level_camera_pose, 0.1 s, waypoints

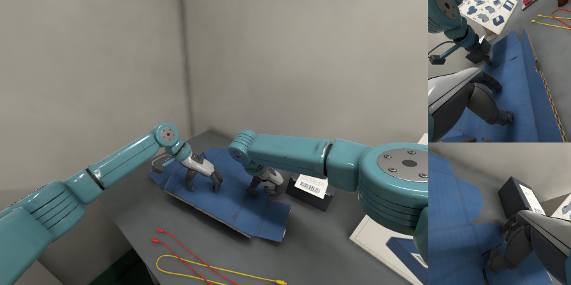R 162 443 392, -10 99 -1, 99 10 6, 27, tips 16 18 107, 16 77 109, 6 44 75. L -36 427 409, 1 100 1, -100 1 3, 59, tips 15 -12 123, 21 -87 125, 4 -85 125. Base. Head 8 31. Camera 1244, 0 52 86, 100 0 0
R540611348490599499599510506027t500500500i500500500m500500500 L491607352501600501400501503059t500500500i500500500m500500500 B500500500 E500500

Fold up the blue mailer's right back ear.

R539608349485599499599515506027t499501499i500497500 L490613352500600500400500502061t500502501i500502500 E497501
